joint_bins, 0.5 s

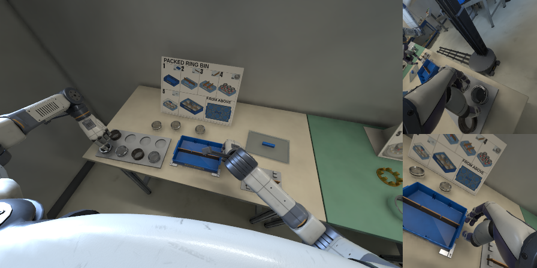R joints 15 20 -51 122 -5 -88 64, 437 -36 85, 6 16 -99, 99 -12 4, 19, tips 15 30 124, 24 64 126, 6 64 125, -10 40 66, -21 39 60. L joints 53 66 -71 60 108 -94 -137, 426 525 69, 4 5 -100, 58 81 7, 44, tips 15 -7 124, 15 -87 125, 6 -44 74, -10 -40 66, -21 -39 60. Torso joints 830. Base. Head 9 54. Camera 122 11 672, 58 9 -81, 16 -99 0

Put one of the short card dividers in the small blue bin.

131 163 120 148 118 82 99 51 128 128 128 128 128 128 128 128 128 128 128 128 128 128 128 128 128 128 128 128 128 128 118 128 128 128 128 128 128 128 128 128 128 128 128 128 128 128 128 128 128 128 128 128
